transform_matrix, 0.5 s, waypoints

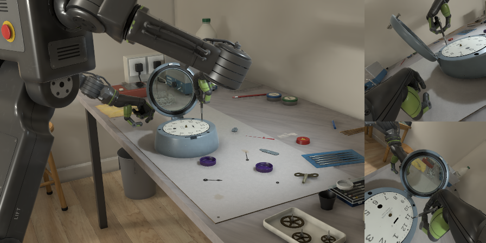R 501 -166 125, 8 4 -100, 52 85 8, 0, tips 17 35 106, 19 53 108, 7 45 63, -10 43 56, -22 42 51. L 449 45 26, 16 -34 -93, -83 47 -31, 3, tips 17 -34 107, 18 -60 107, 6 -43 74, -10 -40 66, -21 -39 59. Base. Camera -638 -989 554, 74 59 -33, 61 -79 -4
right matrix: -0.854 0.515 0.079 0.501 0.519 0.854 0.045 -0.166 -0.044 0.079 -0.996 0.125; gripper: 0.000; thumb: 0.017 0.035 0.106; index: 0.019 0.053 0.108; middle: 0.007 0.045 0.063; ring: -0.010 0.043 0.056; little: -0.022 0.042 0.051
left matrix: -0.541 -0.827 0.156 0.449 -0.815 0.469 -0.339 0.045 0.207 -0.311 -0.928 0.026; gripper: 0.003; thumb: 0.017 -0.034 0.107; index: 0.018 -0.060 0.107; middle: 0.006 -0.043 0.074; ring: -0.010 -0.040 0.066; little: -0.021 -0.039 0.059
base: 0.000 0.000 0.000

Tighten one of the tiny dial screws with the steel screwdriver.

right matrix: -0.110 0.990 0.092 0.499 0.993 0.114 -0.035 -0.168 -0.045 0.088 -0.995 0.122; thumb: 0.019 0.048 0.100; index: 0.022 0.040 0.099
left matrix: -0.541 -0.827 0.156 0.449 -0.815 0.470 -0.338 0.045 0.206 -0.310 -0.928 0.026; middle: 0.006 -0.043 0.073
